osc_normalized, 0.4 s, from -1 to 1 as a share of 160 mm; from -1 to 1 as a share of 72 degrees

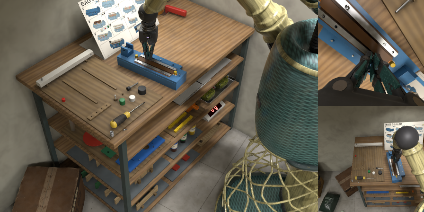R 623 -439 82, 0 -4 -100, 99 -16 1, 7. Base. Camera 601 1130 1276, -1 -71 -70, -100 1 0

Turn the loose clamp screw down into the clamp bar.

[-0.030, 0.024, -0.001, 0.002, 0.004, -0.585, 1.00, 0.000, 0.000, 0.000]
